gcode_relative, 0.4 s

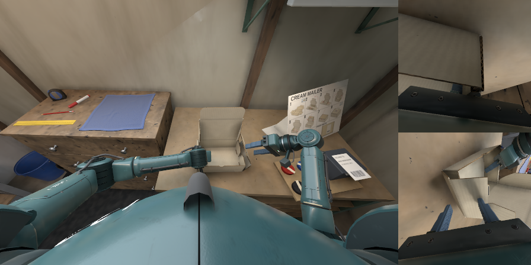R 445 -241 104, 29 65 -70, 1 73 68, 60. L 464 7 24, 56 2 -83, -2 100 1, 9. Base. Head 0 49. Camera 107 0 605, 66 0 -75, 0 -100 0

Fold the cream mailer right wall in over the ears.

T1 G91 G1 X-0.2 Y24.3 Z-13.2 A-7.9 B-0.1 C0.3 S59.9
T2 G91 G1 X0.0 Y0.0 Z0.0 A0.2 B-0.2 C0.0 S5.0
